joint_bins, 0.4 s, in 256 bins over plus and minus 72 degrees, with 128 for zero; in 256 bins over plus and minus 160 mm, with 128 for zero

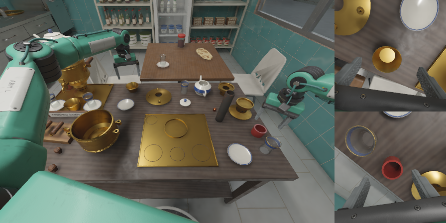R joints 106 51 -113 99 -81 78 -115, 605 -303 828, 0 0 -100, 34 94 0, 80. L joints 100 39 -109 54 104 -85 45, 756 428 848, -1 0 -100, -54 84 0, 106. Torso joints 481. Base. Head 15 46. Camera 134 22 1273, 67 18 -72, 26 -96 0

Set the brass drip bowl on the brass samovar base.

127 128 128 127 127 127 128 185 122 127 129 122 127 132 127 246 128 128 128 128 128 128
